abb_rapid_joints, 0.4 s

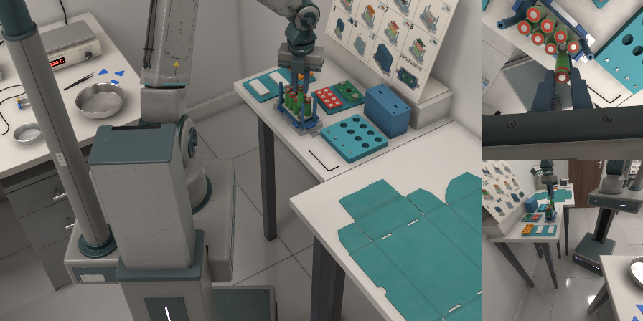R joints 7 33 -43 114 31 46 -53, 402 -300 936, -1 0 -100, -25 -97 0, 17. Torso joints 524. Base. Camera -835 -232 1899, 71 6 -70, 2 -100 -6
MoveAbsJ [7.1,32.5,-43.1,113.6,30.5,46.0,-53.2], vmax, fine, tool0;
g_MoveTo 17.0;
Set_torso [524.3];
Set_base [0.0,0.0,0.0];

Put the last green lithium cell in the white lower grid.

MoveAbsJ [9.3,36.6,-40.4,114.8,35.3,41.7,-57.0], vmax, fine, tool0;
g_MoveTo 0.0;
